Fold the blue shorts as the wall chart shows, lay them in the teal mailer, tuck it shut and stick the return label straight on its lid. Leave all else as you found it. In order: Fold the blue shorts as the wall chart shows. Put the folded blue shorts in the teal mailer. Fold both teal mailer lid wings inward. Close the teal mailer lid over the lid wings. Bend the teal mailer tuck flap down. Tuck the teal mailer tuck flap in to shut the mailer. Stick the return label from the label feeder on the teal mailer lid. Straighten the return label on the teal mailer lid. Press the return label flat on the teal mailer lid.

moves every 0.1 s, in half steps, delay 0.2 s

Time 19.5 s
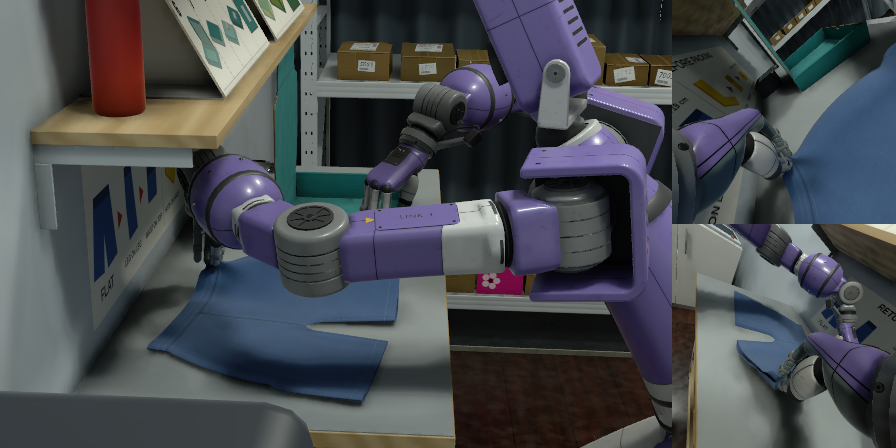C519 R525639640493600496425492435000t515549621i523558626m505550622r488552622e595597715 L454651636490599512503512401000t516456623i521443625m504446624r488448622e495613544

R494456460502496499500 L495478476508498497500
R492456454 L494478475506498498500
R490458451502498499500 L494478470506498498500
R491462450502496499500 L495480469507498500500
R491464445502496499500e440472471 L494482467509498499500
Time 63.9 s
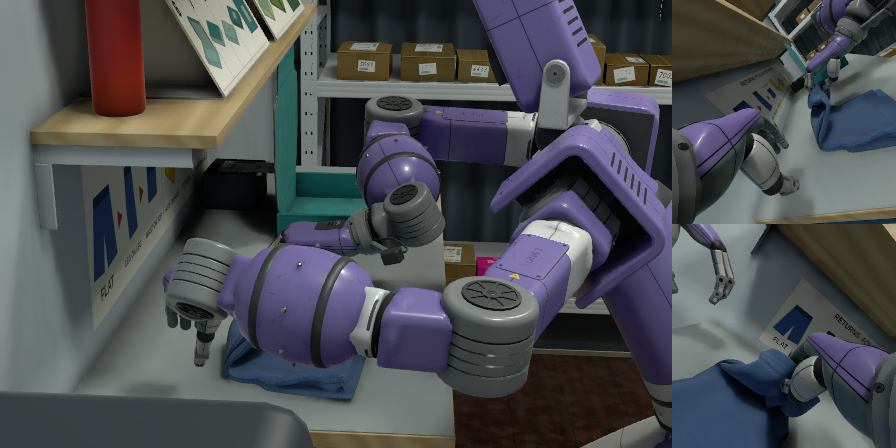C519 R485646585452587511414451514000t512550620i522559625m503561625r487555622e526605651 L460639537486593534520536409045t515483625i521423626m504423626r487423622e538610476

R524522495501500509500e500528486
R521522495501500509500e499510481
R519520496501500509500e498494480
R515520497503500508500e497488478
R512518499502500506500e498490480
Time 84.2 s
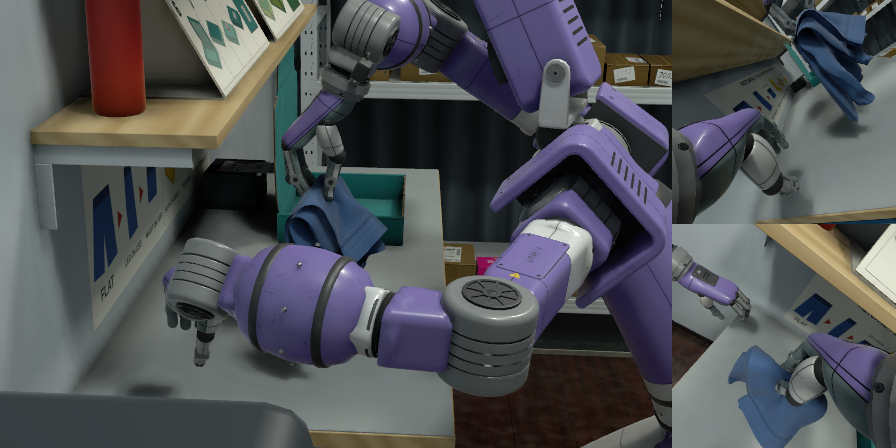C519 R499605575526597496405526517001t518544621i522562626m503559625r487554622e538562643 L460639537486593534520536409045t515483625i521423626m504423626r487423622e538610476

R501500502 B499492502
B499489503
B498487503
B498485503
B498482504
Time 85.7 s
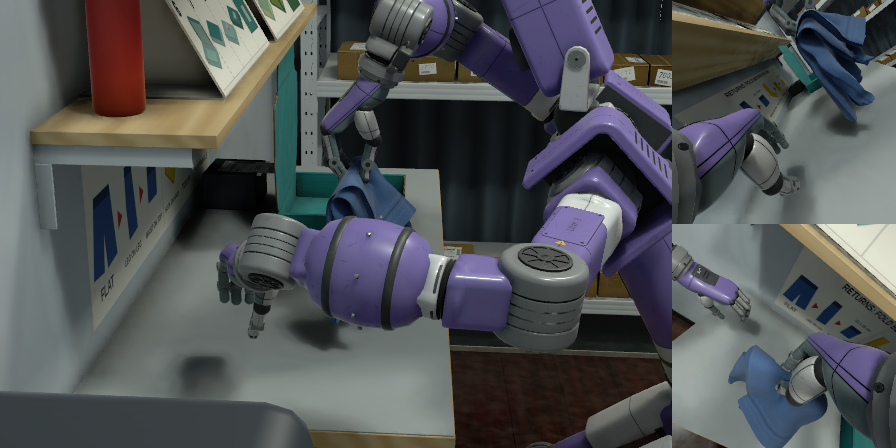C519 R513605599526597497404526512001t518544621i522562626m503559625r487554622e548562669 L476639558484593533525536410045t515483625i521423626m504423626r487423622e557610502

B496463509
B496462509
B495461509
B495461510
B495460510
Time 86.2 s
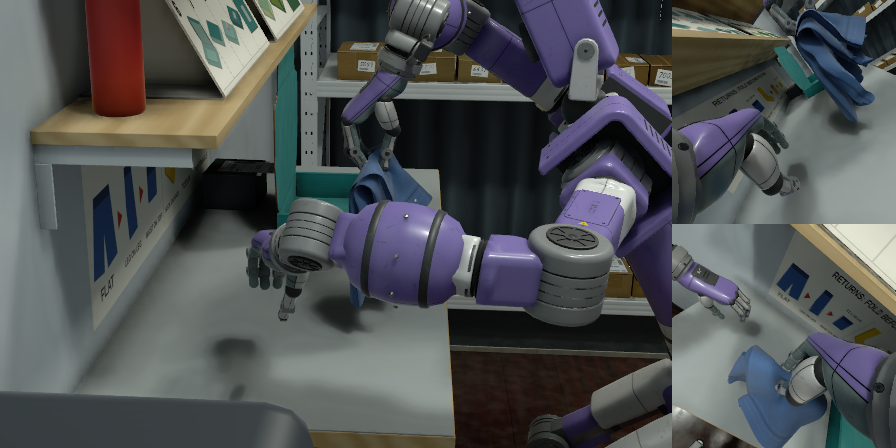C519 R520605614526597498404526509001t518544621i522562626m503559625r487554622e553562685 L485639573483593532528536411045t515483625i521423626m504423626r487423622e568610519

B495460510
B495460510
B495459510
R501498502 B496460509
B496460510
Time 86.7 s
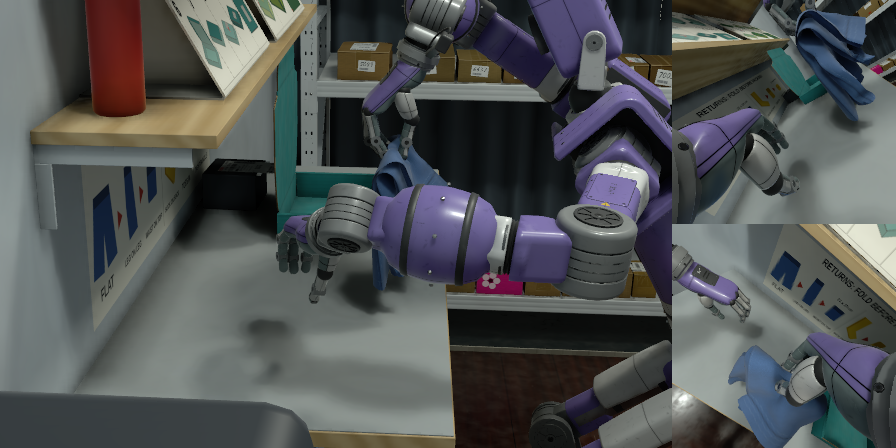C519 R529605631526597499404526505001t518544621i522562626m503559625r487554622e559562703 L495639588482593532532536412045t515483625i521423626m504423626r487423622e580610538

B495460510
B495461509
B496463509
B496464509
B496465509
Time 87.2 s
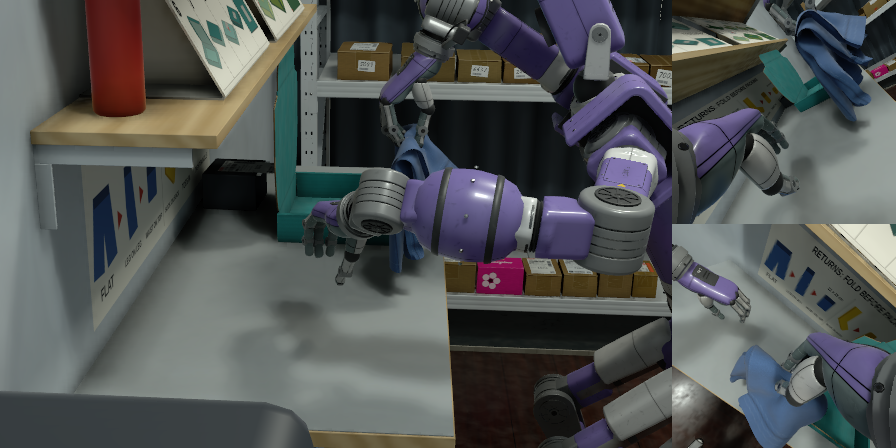C519 R536605648526597500403526502001t518544621i522562626m503559625r487554622e563562721 L504639604480593531535536413045t515483625i521423626m504423626r487423622e590610556

B496466508
B496468508
B496469508
B496470507
B496472506
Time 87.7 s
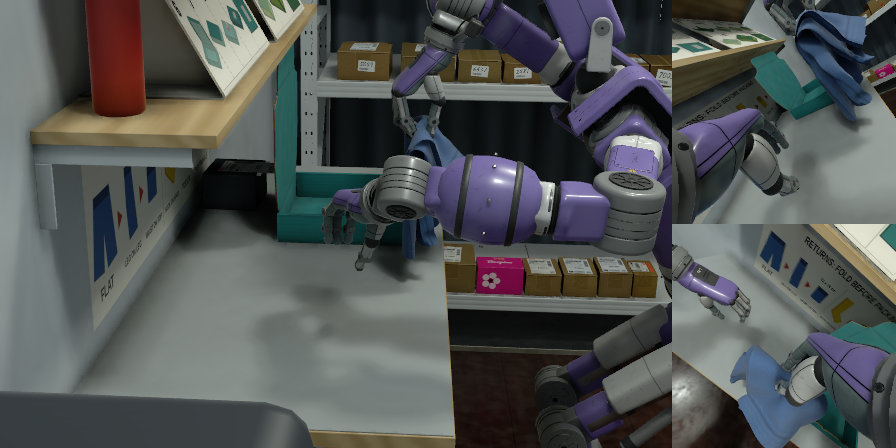C519 R541605662526597501403526499001t518544621i522562626m503559625r487554622e566562736 L510639616480593530538536415045t515483625i521423626m504423626r487423622e599610572

B497474506
B497476506
B498479506
B498481505
B498483504
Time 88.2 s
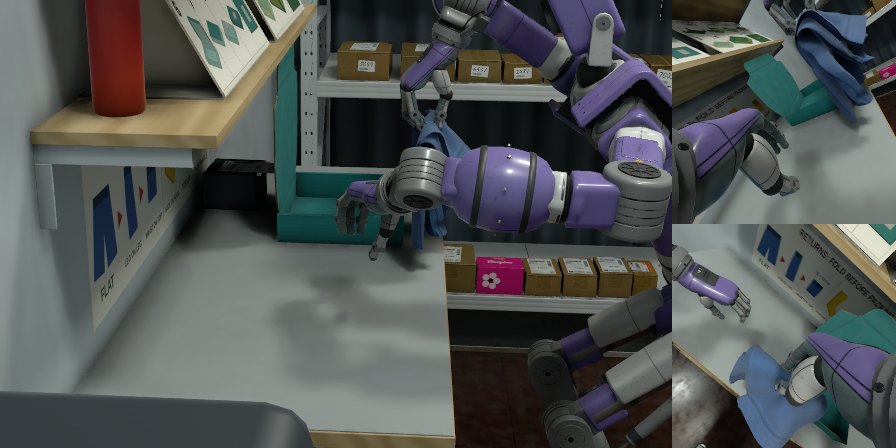C519 R545605673526597501404526497001t518544621i522562626m503559625r487554622e569562747 L515639627479593530539536415045t515483625i521423626m504423626r487423622e605610585

B498486503
B498488503
B499490503
B499493502
B500496501
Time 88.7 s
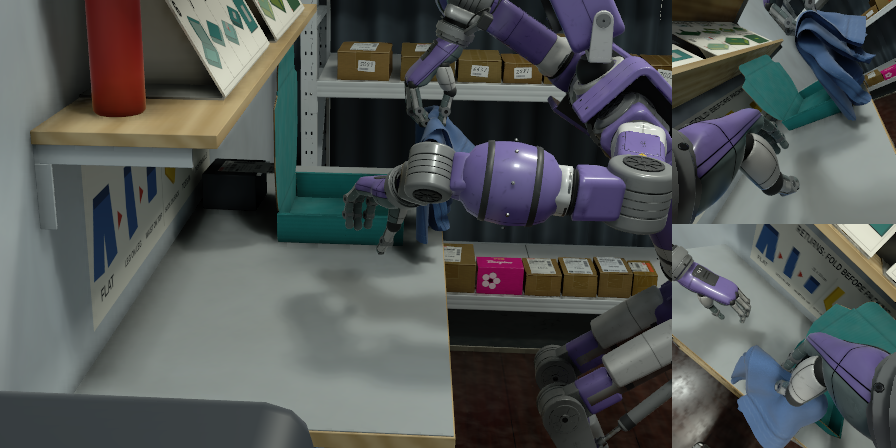C519 R548605679526597502404526495001t519544621i522562626m503559625r487554622e570562753 L518639632478593530541536416045t515483625i521423626m504423626r487423622e608610592

hold
hold
hold
hold
hold
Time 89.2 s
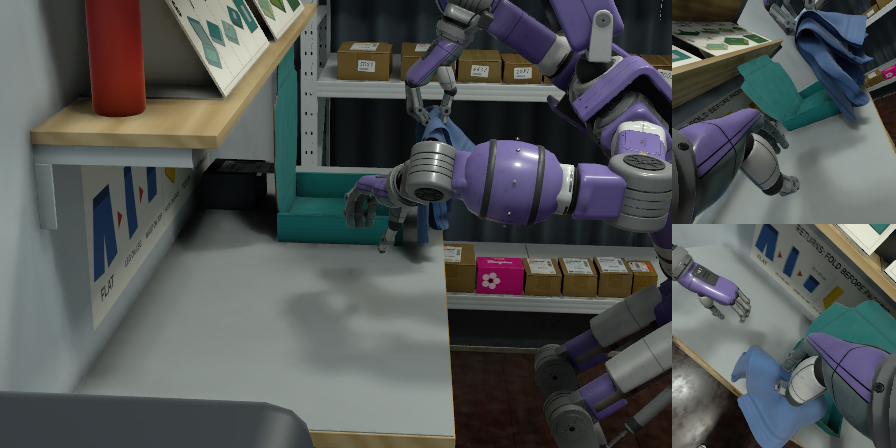C519 R548605679526597502404526495001t519544621i522562626m503559625r487554622e570562754 L518639633478593530541536416045t515483625i521423626m504423626r487423622e608610592

hold
hold
hold
hold
hold
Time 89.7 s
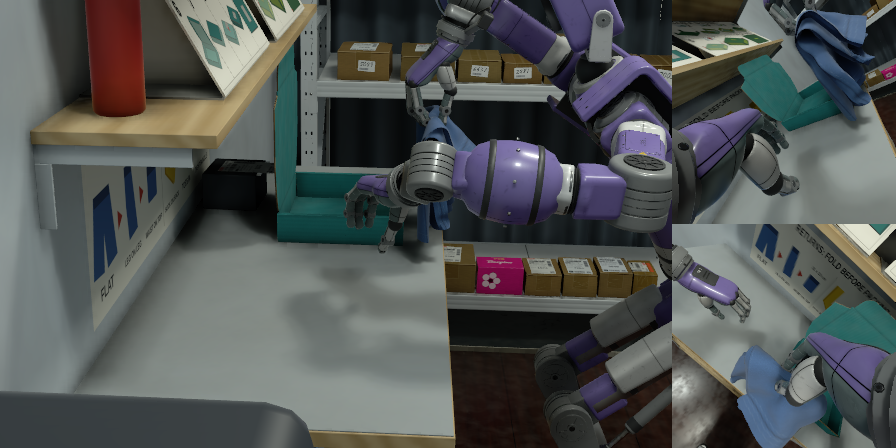C519 R548605679526597502404526495001t519544621i522562626m503559625r487554622e570562754 L518639633478593530541536416045t515483625i521423626m504423626r487423622e608610592

hold
R499496506
R496492512
R494488519498502501500
R493488522
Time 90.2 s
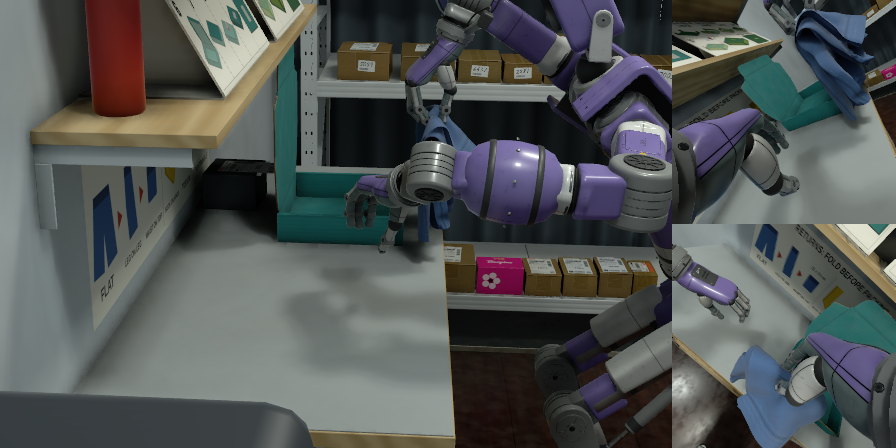C519 R547604681526597502404526495001t519544621i522562626m503559625r487554622e570562755 L518639633478593530541536416045t515483625i521423626m504423626r487423622e608610592

R492486527498502501500
R492484530498504501500
R490484534
R490486534498502501500
R488488538498504501500
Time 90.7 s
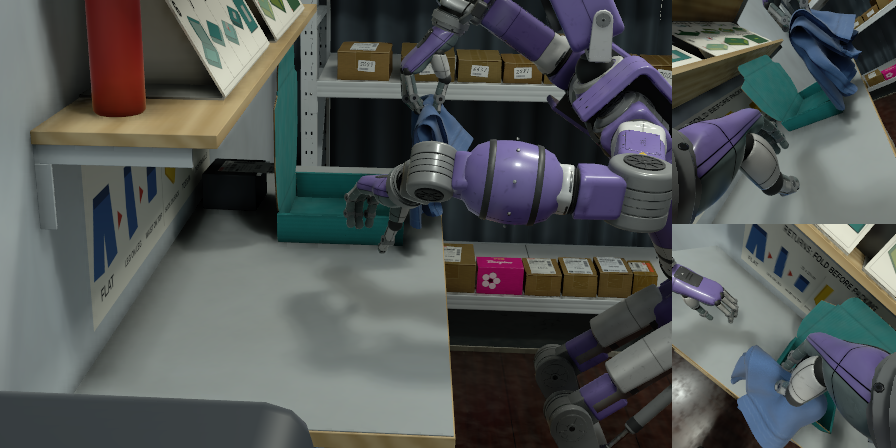C519 R545601688525597500403525497001t518544621i522562626m503559625r487554622e570561763 L518639633478593530541536416045t515483625i521423626m504423626r487423622e608610592

R487490541
R486494542500504500500
R485496545500504500500
R485498548500504500500
R484498550501504502500
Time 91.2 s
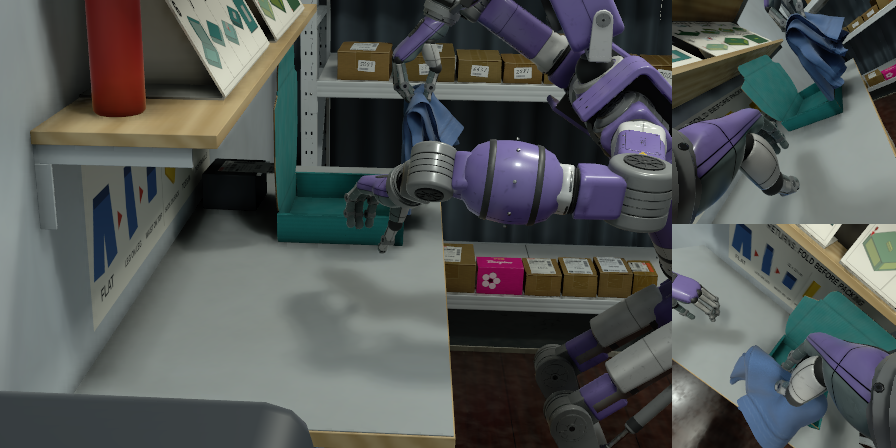C519 R542598699524597498403524501001t518544621i522562626m503559625r487554622e570561773 L518639633478593530541536416045t515483625i521423626m504423626r487423622e608610592

R483500549501504502500
R483500549501504502500
R482498547503504500500
R482498544503504500500e510500532
R484498540501502502500
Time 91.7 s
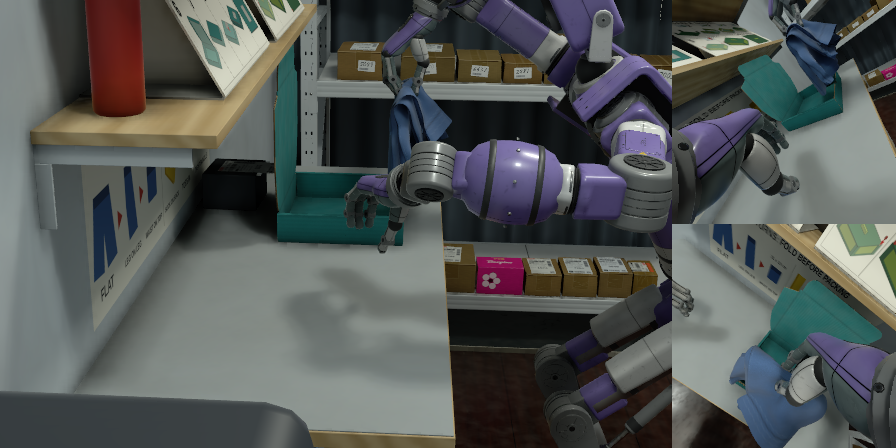C519 R537598713522597498403522504001t518544621i522562626m503559625r487554622e571563784 L518639633478593530541536416045t515483625i521423626m504423626r487423622e608610592

R485498538502502503500
R484504533502502503500
R485512528502502503500
R486518522500502503500
R487522519500502503500
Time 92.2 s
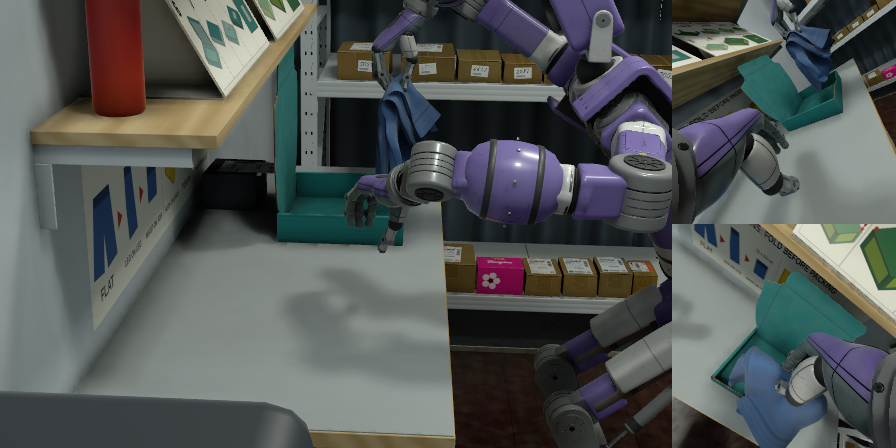C519 R533599722520598499402520507001t518544621i522562626m503559625r487554622e573565791 L518639633478593530541536416045t515483625i521423626m504423626r487423622e608610592

R488524518
R490526514501500502500
R493522510500500503500
R493514507500502503500
R496508505
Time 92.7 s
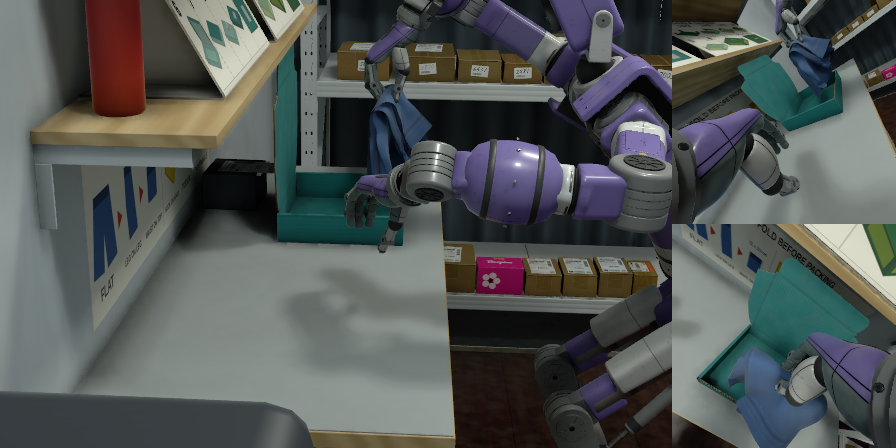C519 R530606726518598498402518508001t518544621i522562626m503559625r487554622e573568795 L518639633478593530541536416045t515483625i521423626m504423626r487423622e608610592

hold
hold
hold
hold
hold
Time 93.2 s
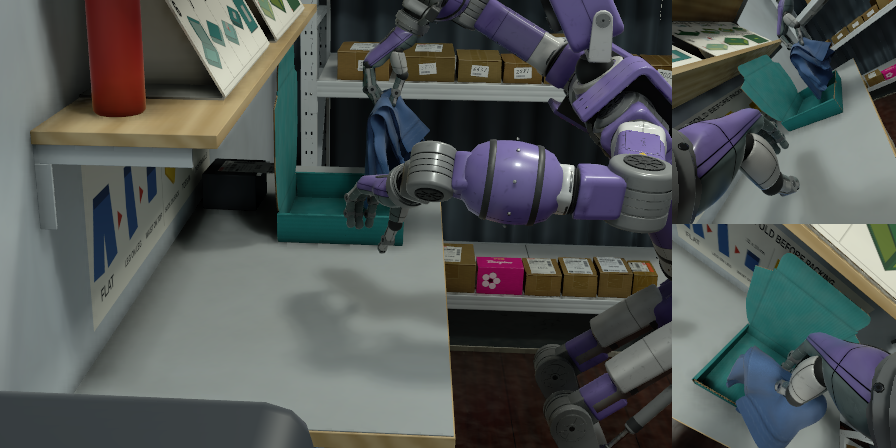C519 R529607727517599498402517509001t518544621i522562626m503559625r487554622e573569796 L518639633478593530541536416045t515483625i521423626m504423626r487423622e608610592

hold
hold
hold
hold
hold
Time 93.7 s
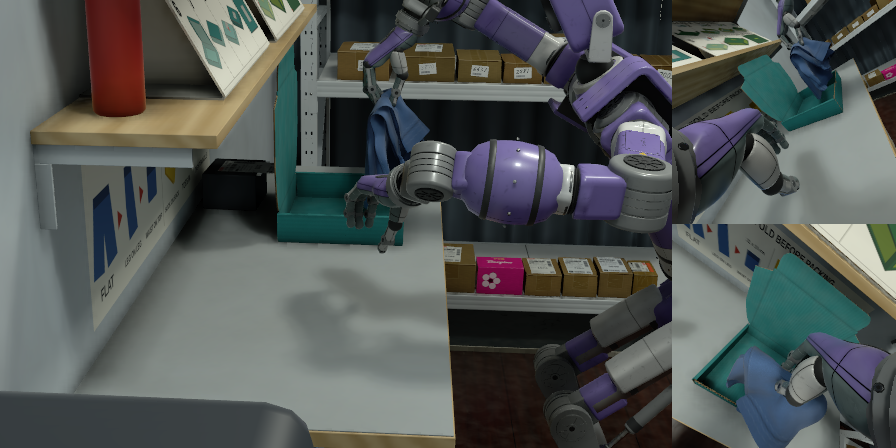C519 R529607727517599498402517509001t518544621i522562626m503559625r487554622e573569796 L518639633478593530541536416045t515483625i521423626m504423626r487423622e608610592

hold
hold
hold
hold
hold
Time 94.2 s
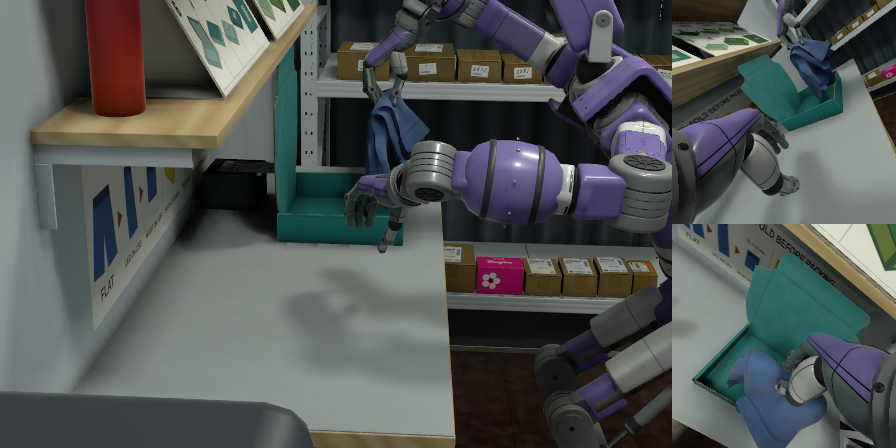C519 R529607727517599498402517509001t518544621i522562626m503559625r487554622e573569796 L518639633478593530541536416045t515483625i521423626m504423626r487423622e608610592

R497500500500494500500
R496500501500488500500
R494502502497486500500
R496502501497486500500
R496504501497484500500
R497506500497484500500
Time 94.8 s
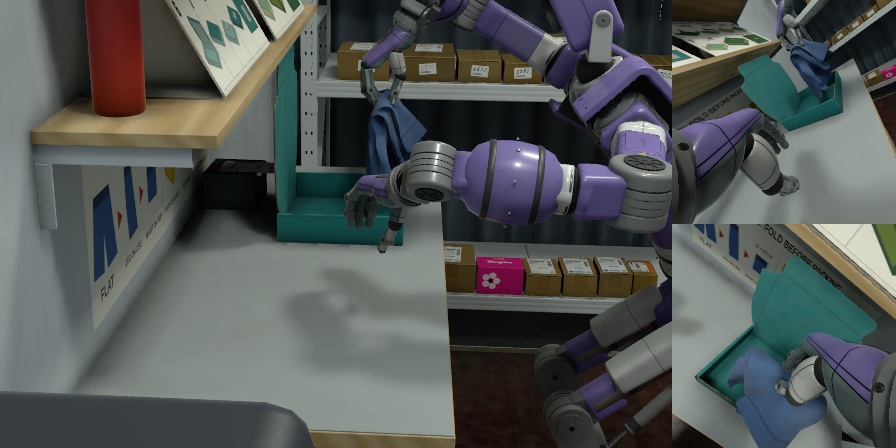C519 R528607727517598499402517499001t518544621i522562626m503559625r487554622e572571797 L518639633478593530541536416045t515483625i521423626m504423626r487423622e608610592

R498508501498486501500
R500510500498490501500
R503514498497494500500
R506518498
R507522500500502500500
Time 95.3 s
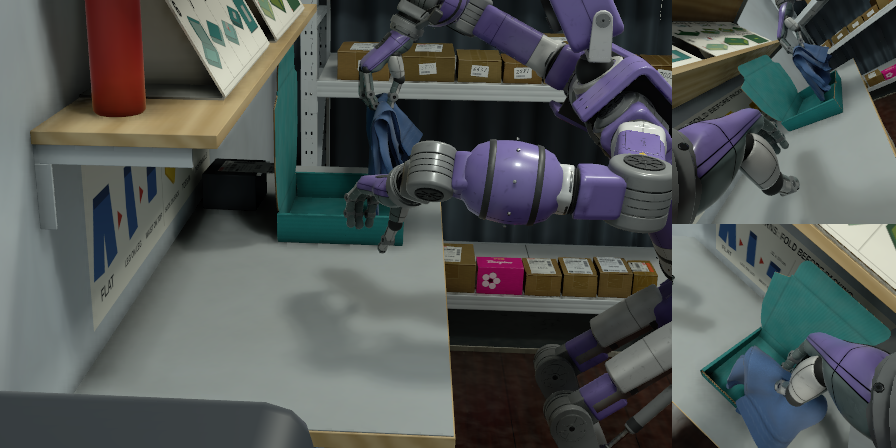C519 R528610727517598499402517488001t519544621i522562626m503559625r487554622e572574800 L518639633478593530541536416045t515483625i521423626m504423626r487423622e608610592

R507524500502504499500e502498503
R503524500502504499500e502498503
R500522500501506502500e498504501
R493522500501506502500
R488520501501504502500
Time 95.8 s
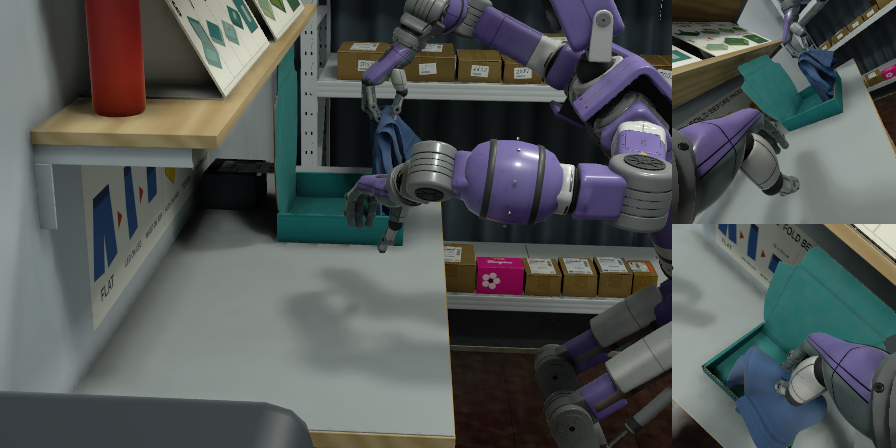C519 R529617727517599499402517491001t519544621i522562626m503559625r487554622e572575801 L518639633478593530541536416045t515483625i521423626m504423626r487423622e608610592

R481518501502504503500
R477518502501504504500
R475518503501504504500
R475516503500504503500
R476514500500504503500
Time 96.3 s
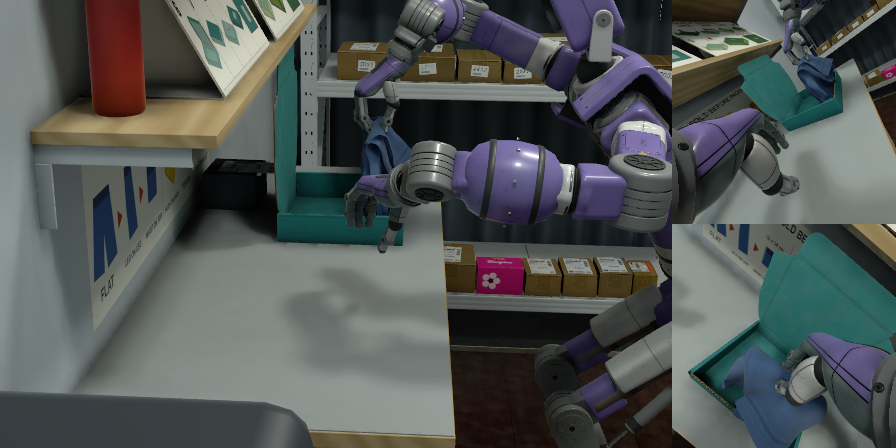C519 R524622727514599499401514495001t519544621i522562626m503559625r487554622e570578799 L518639633478593530541536416045t515483625i521423626m504423626r487423622e608610592

R476514500501504504500
R475514503501504504500
R475512503501504504500
R474512501501504504500
R476514500501504504500
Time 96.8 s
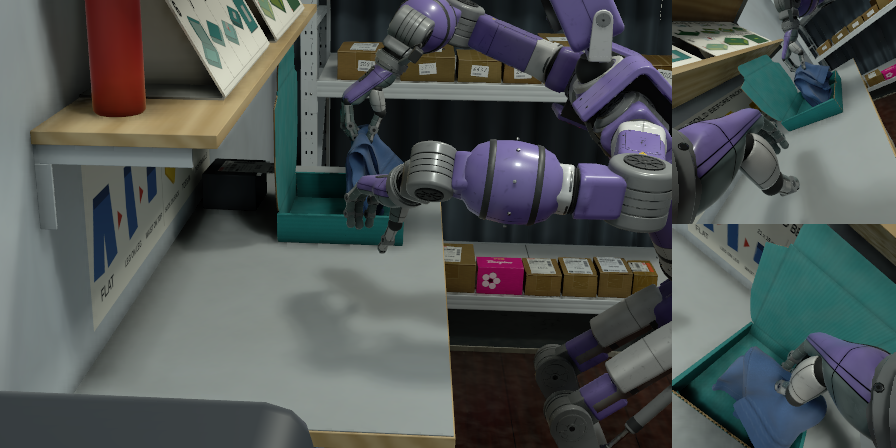C519 R517626728511599499401511499001t519545621i522562626m503559625r487554622e568580798 L518639633478593530541536416045t515483625i521423626m504423626r487423622e608610592

R477514502501504504500
R478514503502502506500
R480514502502502506500
R481514501500502507500
R483514500499502506500
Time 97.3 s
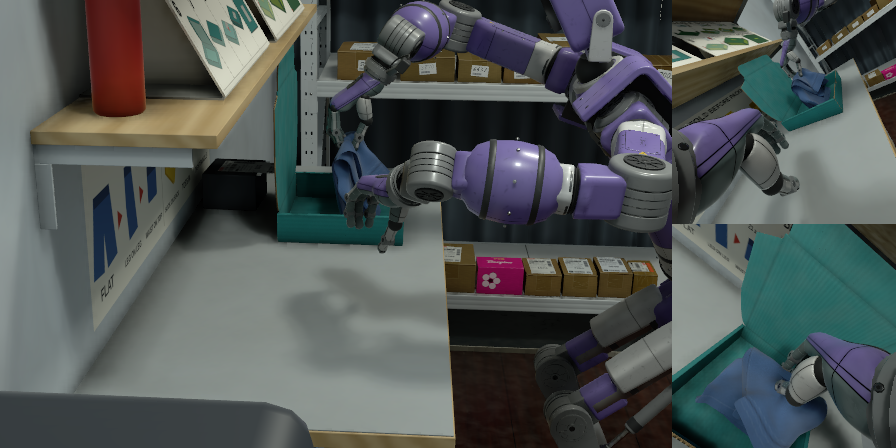C519 R511630729507600500400507502001t519545621i522562626m503559625r487554622e567582796 L518639633478593530541536416045t515483625i521423626m504423626r487423622e608610592

R484516502501502504500
R486514500502502506500
R486514500500502507500
R488512501
R490512503500502503500
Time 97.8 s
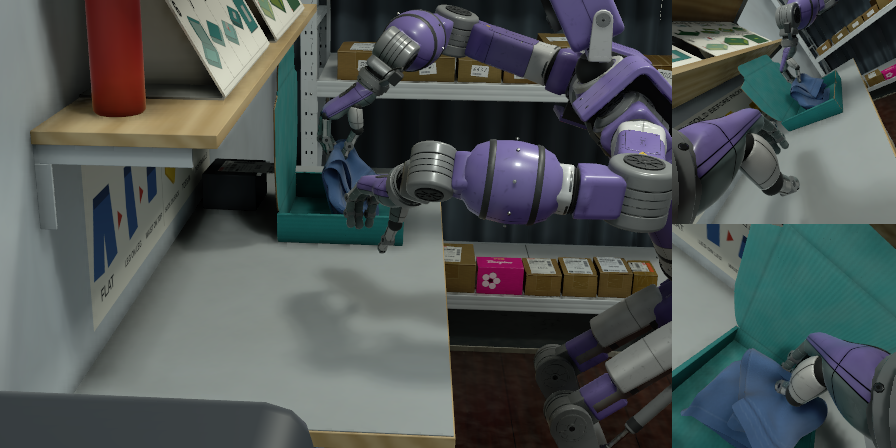C519 R506634729501600500400501504001t518545621i522562626m503559625r487553622e566585795 L518639633478593530541536416045t515483625i521423626m504423626r487423622e608610592

hold
R497502500501500502500
hold
hold
hold
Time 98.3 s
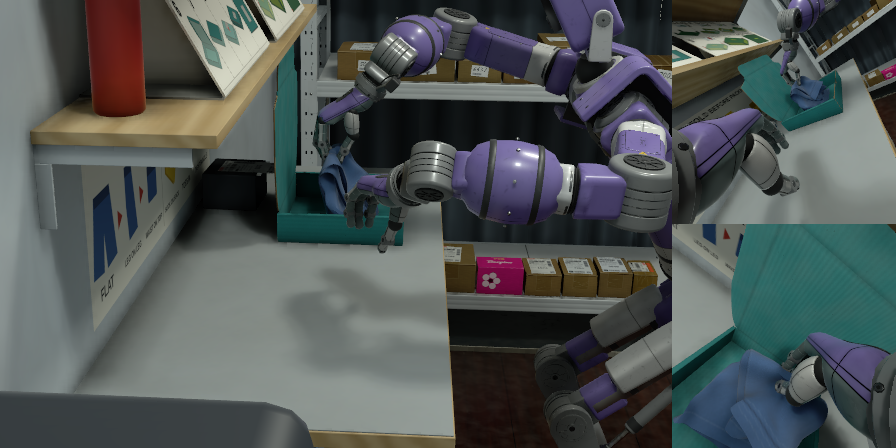C519 R505635729500600500400500504001t518545621i522562626m503559625r487553622e565586795 L518639633478593530541536416045t515483625i521423626m504423626r487423622e608610592

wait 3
R499504498
R496510498500502503500
R496516498501502504500
R495518496501500504500
R492520496499500506500
R492522496499502506500
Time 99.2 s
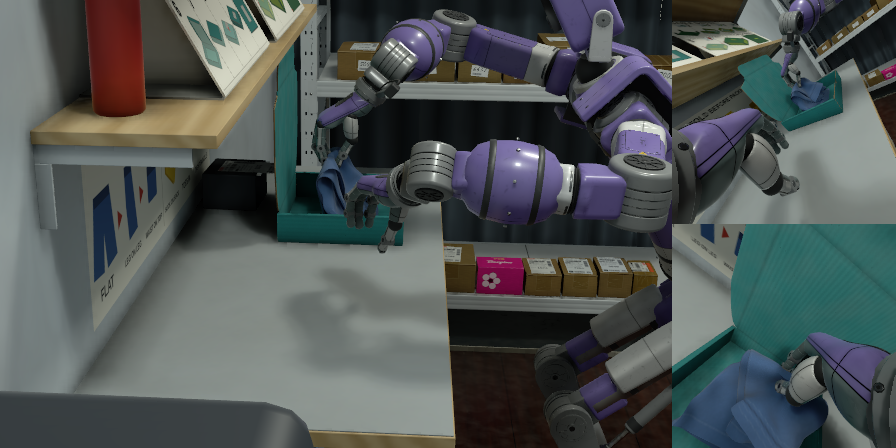C519 R504638728498600501400498505001t518545621i522562626m503559625r487553622e565587795 L518639633478593530541536416045t515483625i521423626m504423626r487423622e608610592

R492524496500502507500
R489524495500502507500
R488526496500502507500
R488526496500502510500
R488526496500502510500
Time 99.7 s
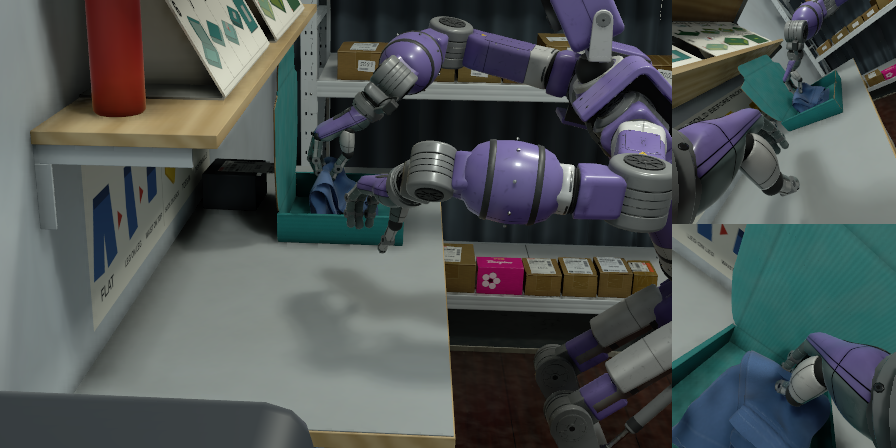C519 R501645727492600501401492507001t518545621i522562626m503559625r487553622e563591793 L518639633478593530541536416045t515483625i521423626m504423626r487423622e608610592

R486526498500502510500e495512493
R486526498500502510500e495512493
R488524496500500510500e495514493
R488524496501500509500
R489522498501500509500
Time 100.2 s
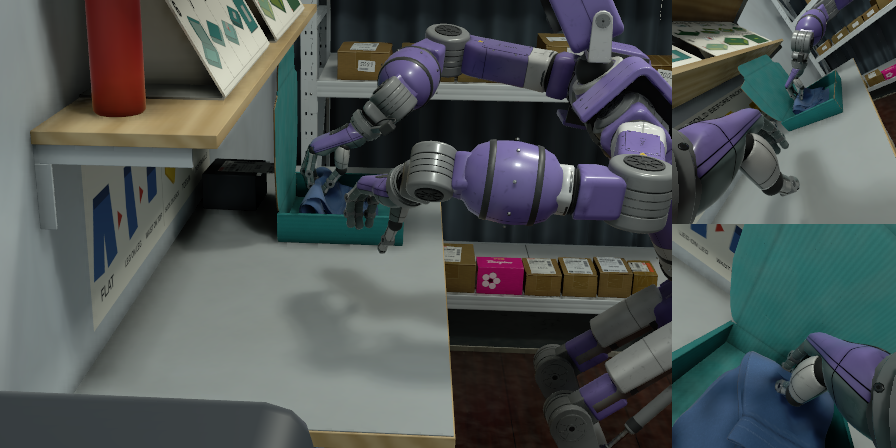C519 R497652727483598501402483508001t518545621i522562626m503559625r487553622e562595792 L518639633478593530541536416045t515483625i521423626m504423626r487423622e608610592

R492524499501500509500
R492518499501500509500
R494516499500500507500
R494512499499500506500
R497508500
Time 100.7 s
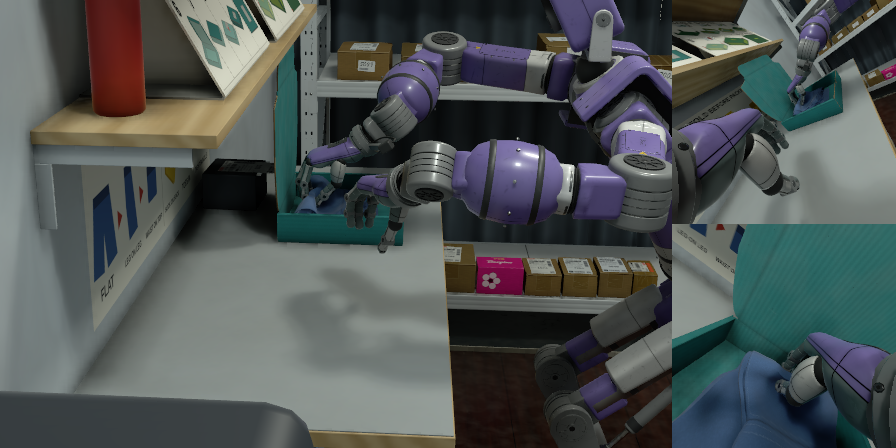C519 R494657726475597502403475508001t518545621i522562626m503559625r487553622e561598791 L518639633478593530541536416045t515483625i521423626m504423626r487423622e608610592

hold
hold
hold
R500500500501500504500
R497498500501500509500
R494500499502500513500
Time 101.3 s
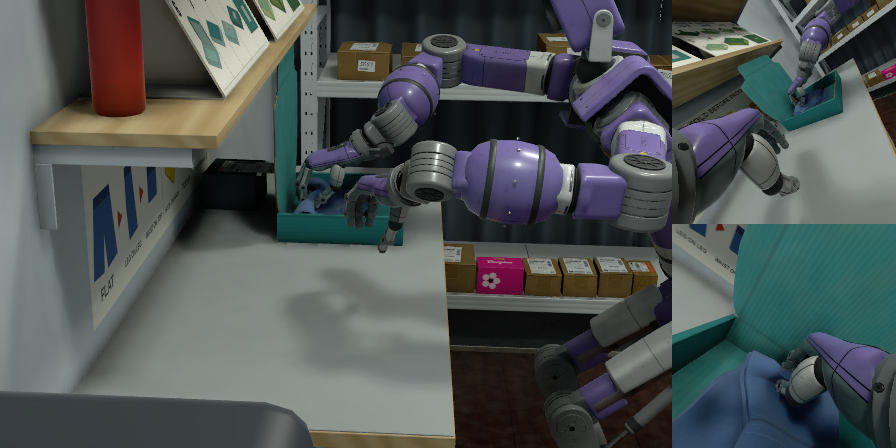C519 R493658726474596502404474508001t518545621i522562626m503559625r487553622e561599791 L518639633478593530541536416045t515483625i521423626m504423626r487423622e608610592

R493500500502500516500
R491500501502500516500
R491500501502500516500
R490502500502500516500
R490504500500500517500
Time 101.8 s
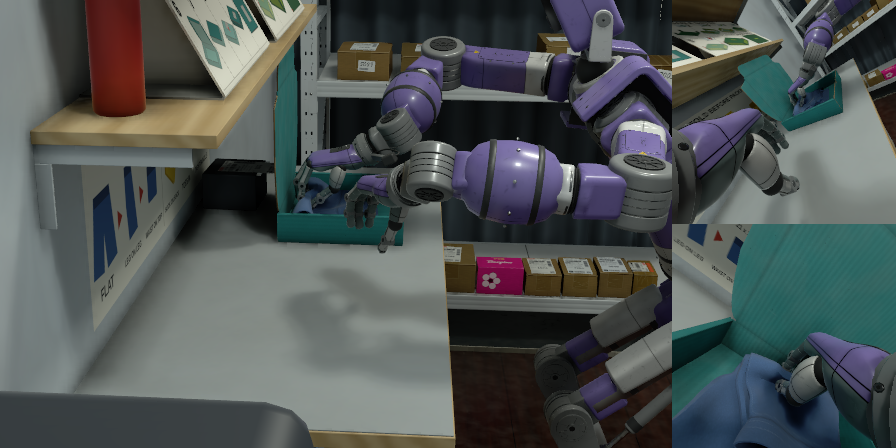C519 R491657727462592504408462508000t518545621i522562626m503559626r487553622e561601790 L518639633478593530541536416045t515483625i521423626m504423626r487423622e608610592

R490506500500500514500
R493506500501500512500i497469486
hold
Rm502485493
Rt503533480r500499500
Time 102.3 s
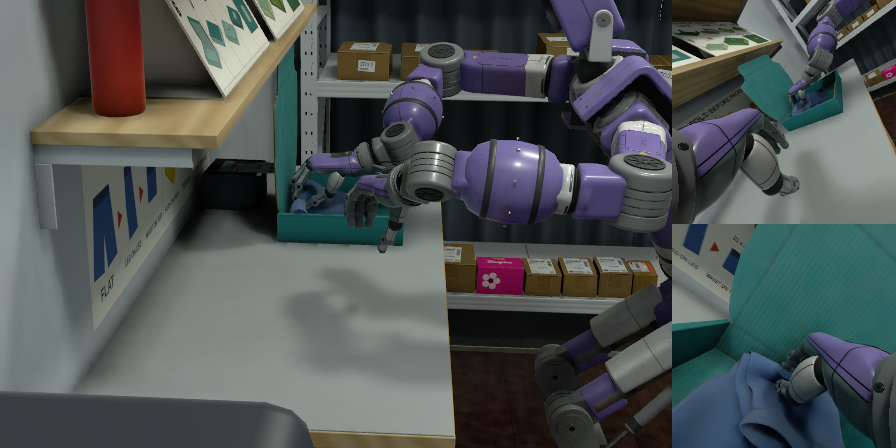C519 R489658727451587504414450507000t518545621i522562627m503559626r487553622e560604790 L518639633478593530541536416045t515483625i521423626m504423626r487423622e608610592

hold
Rt502532480
Rt500524487i497475489m499488494r500500499
R497500500t498505498i498487495m499495497r500504499
R498500501t496489503i498498498m499501499r501508499
R502498499t496489503i497498499m500500499r501506500
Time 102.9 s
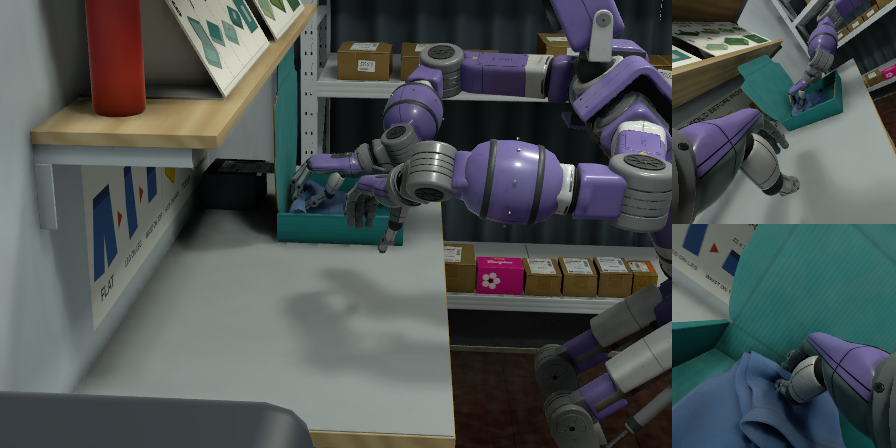C519 R489658727450587504414450507001t519545621i524562627m504560626r487554622e560604790 L518639633478593530541536416045t515483625i521423626m504423626r487423622e608610592

R503498500499500498500t496485502i498503499m500504499r501507500
R504498499t497490501i499502499m500502500r500503500
R504496499500500497500t498488500i500505499m500505500r500505500
R504496499i501503500m500503500r500503500
R504496499500500497500t500489500i501505501m500505500r500505500
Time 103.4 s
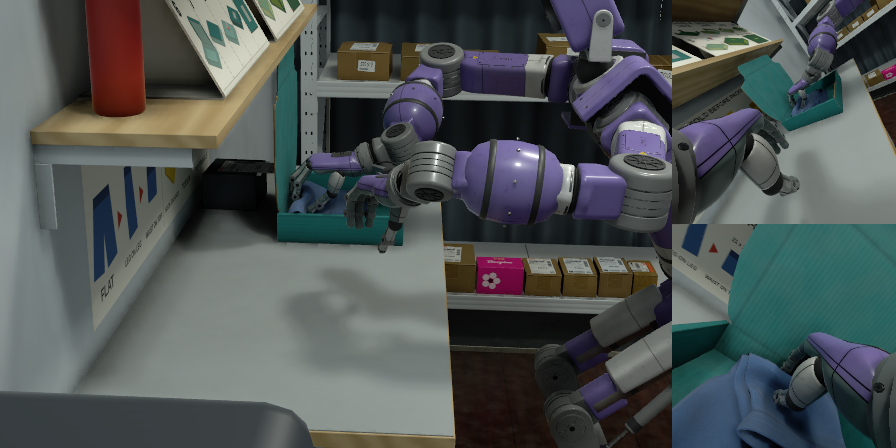C519 R489658727451587504413451508018t514530624i520563625m504563625r488564622e560604790 L518639633478593530541536416045t515483625i521423626m504423626r487423622e608610592

R506494501t500491500m500504500
R506490501499500498500t501491500i500504500m500505500r500504500
R504488499t501493500i500504500m500504500r500504500
R504482499
R504476499t500499500i500503500m500502500r500503500
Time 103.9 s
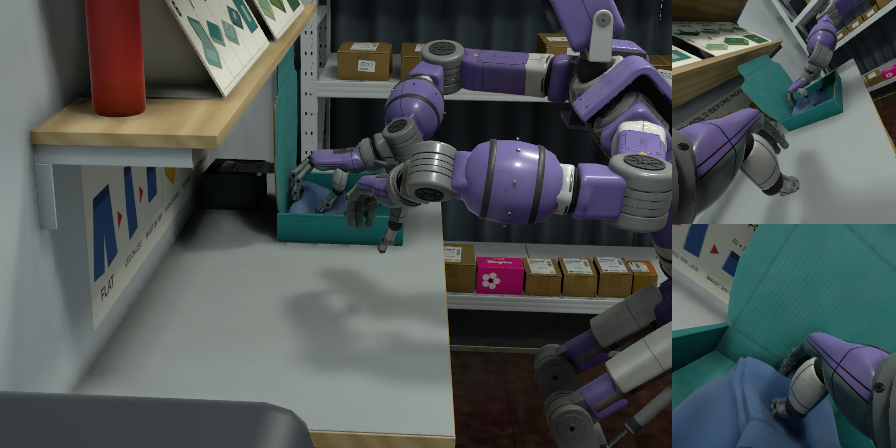C519 R490656727453588504412453508038t514517624i521569625m504570625r488570622e561602791 L518639633478593530541536416045t515483625i521423626m504423626r487423622e608610592

R504470499t500504500
R507466500i500502500m500502500r500502500
R512456504500500497500
R517446507501500494500i500502500m500502500r500502500
R526440513500500493500
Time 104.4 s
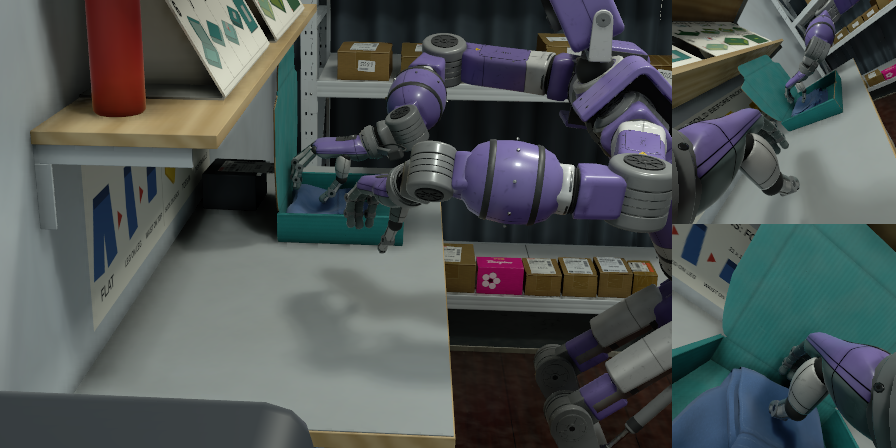C519 R492648726453588504412453507040t515518624i521574625m504573625r488574622e562597792 L518639633478593530541536416045t515483625i521423626m504423626r487423622e608610592

R535438519499500491500t500499500i500502500m500502500r500502500e521452527
R544434528499500488500
R546442531501500487500
R531464522
R510490507
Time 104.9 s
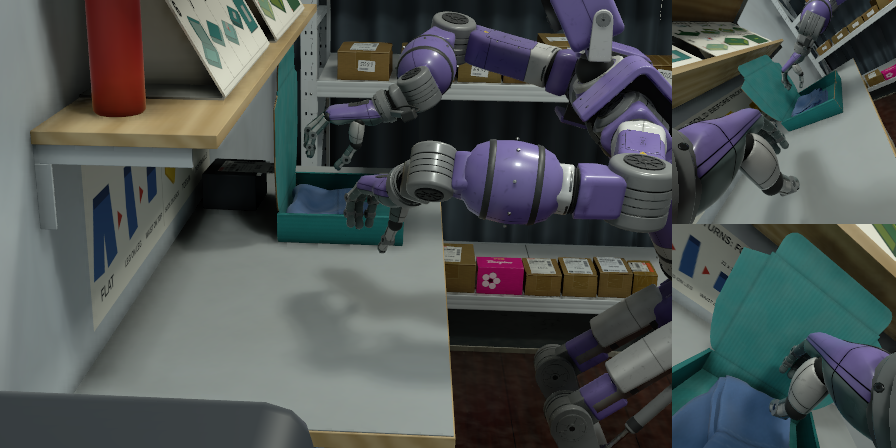C519 R502632732460592503409460508043t515518624i521576625m504576625r488577622e568585801 L518639633478593530541536416045t515483625i521423626m504423626r487423622e608610592

hold
hold
R501498504496500498500 L500498500503496498500t500499500i500501500m500501500r500501500
R503498508493500497500 L498498501505490494500
R503496510492500499500 L498498501507488493500
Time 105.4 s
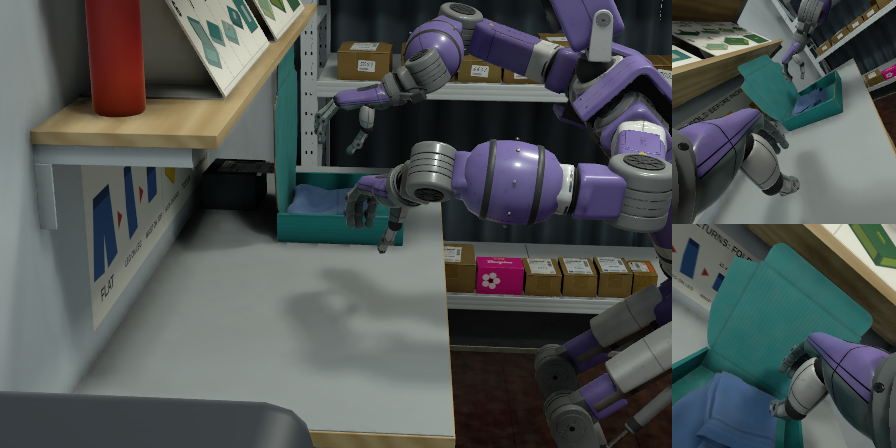C519 R504629733462593503408462508043t515518624i521576625m504576625r488577622e569584802 L518639633478593530541536416045t515483625i521423626m504423626r487423622e608610592

R501496509490500500500 L497496500507486493500
R503496510490498500500 L497496500506484491500
R504496512490498500500 L497496502506482491500
R503494515489500498500 L495496503509482491500
R502494516487500499500 L493494505510480490500
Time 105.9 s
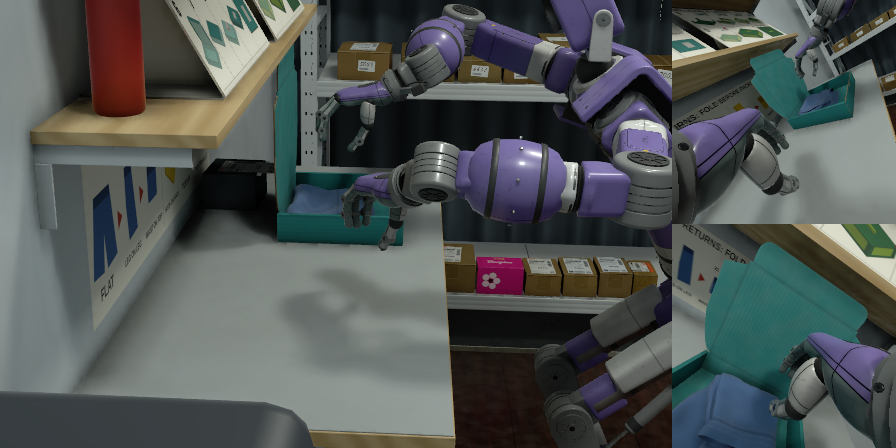C519 R505628736463593495407464510043t515518624i521576625m504576625r488577622e572586808 L518638633482593533554537425044t515483625i521424626m504424626r487423622e610608592

R503494518487498499500 L492494506509476489500
R504494519487498499500 L492494506509476489500
R504494519487498499500 L491494509509474489500
R502494520486498500500 L490492510509472489500
R502494523484498499500 L488492511509472489500
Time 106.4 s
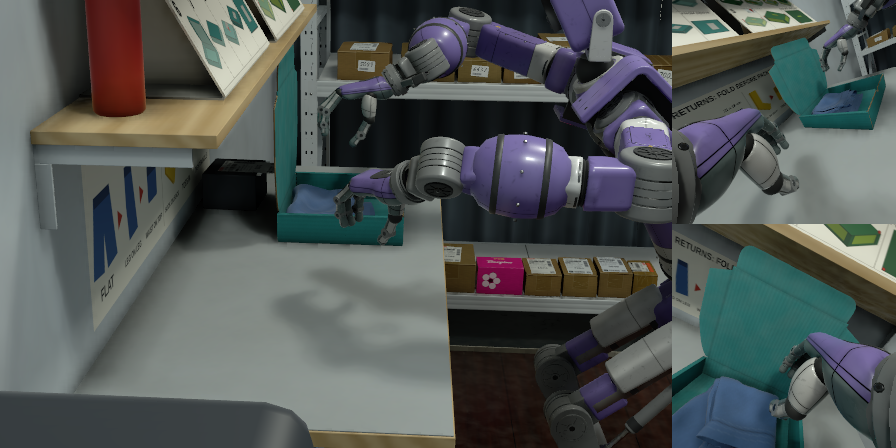C519 R506626740464592484407466513043t515518624i521576625m504576625r488577622e577588815 L516637635484591537572537441043t515483625i521424626m504424626r487423622e612606591

R502494523484498499500 L488492511510472486500t500499500
R500494524484498499500 L486492512510470486500
R501494526484498499500t500501500i500499500 L485490513510470486500
R502494528484498499500t500500501 L484490516510470486500
R501496529483498497500 L483490517512470486500i500501500m500501500r500501500
